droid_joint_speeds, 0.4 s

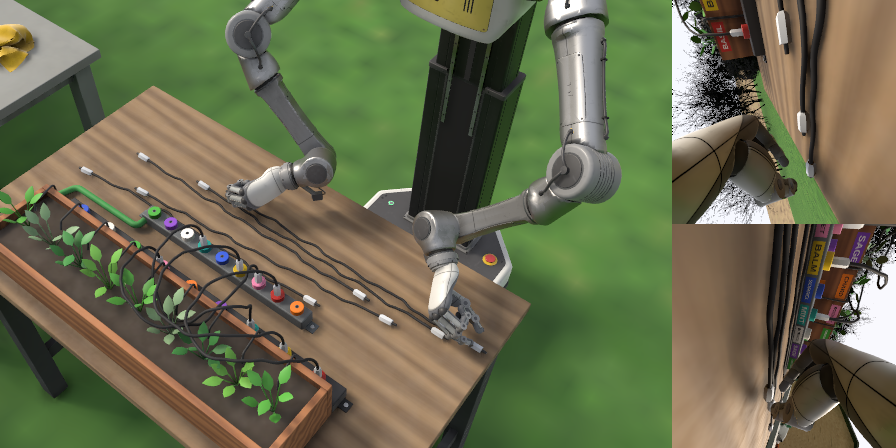R joints 52 27 -113 84 14 -106 79, 553 -267 29, -1 -90 -44, 100 0 -3, 9, tips 16 33 134, 16 68 135, 7 47 80, -11 44 71. L joints 48 44 -110 91 4 -98 76, 553 399 48, -2 90 -44, -100 0 4, 9, tips 16 -33 134, 17 -69 136, 7 -47 80, -11 -44 71. Torso joints 868. Base. Camera 1364 639 1340, -52 -38 -77, -61 79 2

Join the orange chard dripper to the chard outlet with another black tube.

[-0.08, -0.07, 0.09, -0.09, 0.10, -0.11, 0.04, 0.91, 0.000, 0.000, 0.000, 0.000, 0.000, 0.000, 0.000, 0.000, 0.000, 0.000, 0.000, 0.000, -0.07, -0.05, -0.01, -0.16, -0.03, 0.09, 0.03, 0.91, 0.000, 0.000, 0.000, 0.000, 0.000, 0.000, 0.000, 0.000, 0.000, 0.000, 0.000, 0.000, 0.000, 0.000, 0.000, 0.000]
